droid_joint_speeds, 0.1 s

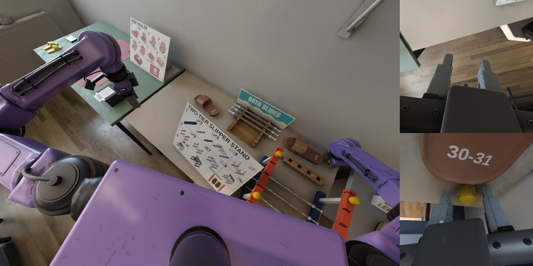R joints 65 61 78 60 -101 -64 -63, 509 -620 21, 8 -47 -88, 99 16 0, 46. L joints 91 92 101 125 -41 -123 26, 379 381 325, 0 0 -100, -76 -65 0, 40. Torso joints 836. Base. Head 17 63. Camera 110 19 751, 43 13 -89, 30 -96 0

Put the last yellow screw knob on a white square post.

[0.00, 0.01, 0.00, 0.01, 0.00, 0.00, 0.01, 0.88, 0.00, 0.01, 0.00, 0.00, 0.00, 0.00, 0.00, 0.58, 0.000, 0.000, 0.000, 0.00, 0.00, 0.00]
